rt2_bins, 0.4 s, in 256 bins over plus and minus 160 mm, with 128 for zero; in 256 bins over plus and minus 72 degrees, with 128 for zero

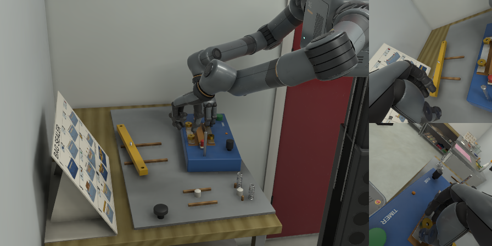R 430 -128 93, 1 0 -100, -19 98 0, 24, tips 19 26 123, 25 68 124, 6 66 124, -13 42 58. L 520 152 208, 0 0 -100, -82 57 0, 28, tips 17 -24 124, 26 -69 124, 6 -69 124, -13 -40 67. Base. Camera 591 1430 840, -4 -90 -44, -100 3 3

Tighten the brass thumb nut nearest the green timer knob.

0 128 128 124 128 128 164 183 127 129 128 128 128 128 128 128 128 128 127 131 128 128 128 128 128 128 180 128 128 128 128 128 128 128 128 128 128 128 128 128 128 128
